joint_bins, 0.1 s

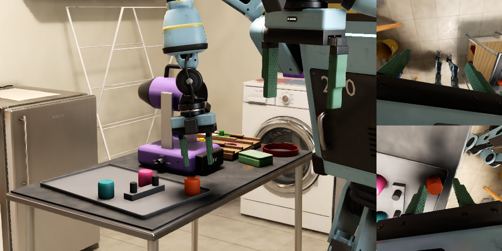R joints -25 147 -25 137 -5 0 104, 237 -381 87, -3 16 -99, -66 74 14, 53. L joints 110 33 -69 83 -89 113 -130, 526 215 359, 0 0 -100, 0 -100 0, 110. Torso joints 484. Base. Camera 1165 781 483, -60 -78 -20, -79 61 0

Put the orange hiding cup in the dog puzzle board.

125 129 130 131 129 117 128 122 128 128 128 128 128 128 128 255 128 128 128 128
